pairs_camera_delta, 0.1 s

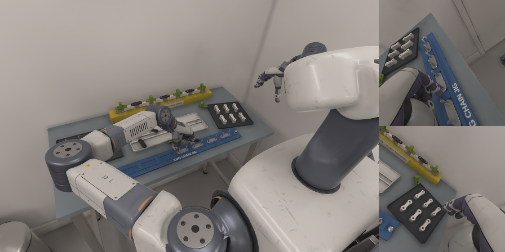R 323 -141 879, -8 74 67, -49 -61 62, 96, tips 15 -12 123, 21 106 124, 4 106 125, -13 107 122, -28 104 102. L -26 86 902, -7 76 65, -86 28 -42, 33, tips 15 -13 124, 15 -80 126, 6 -43 74, -10 -40 65, -22 -40 58. Base. Camera 712, 8 -74 -67

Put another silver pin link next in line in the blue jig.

R: position x=+0 y=+0 z=+0 | L: position x=-18 y=-22 z=-19 rotation rx=+0.3 ry=-3.1 rz=-2.7 grip=+1 thumb thumb_x=+0 thumb_y=+0 thumb_z=+0 index index_x=+0 index_y=+0 index_z=+0 middle middle_x=+0 middle_y=+0 middle_z=+1 ring ring_x=+0 ring_y=+0 ring_z=+0 little little_x=+0 little_y=+0 little_z=+1 | base forward=+0 left=+0 turn_left=+0.0
